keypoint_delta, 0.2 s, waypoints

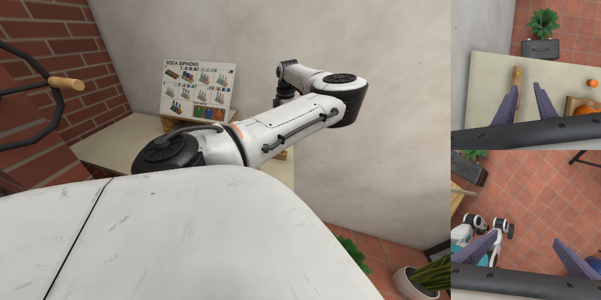R 257 235 -395, 0 100 0, 19 0 -98, 128. L 258 364 583, 16 99 -2, -5 -1 -100, 36. Base. Head 79 38. Camera 533, 0 62 78, 100 0 0

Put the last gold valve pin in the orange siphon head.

R500500500500500500500500500 L529533517505501503502500503 B500500500
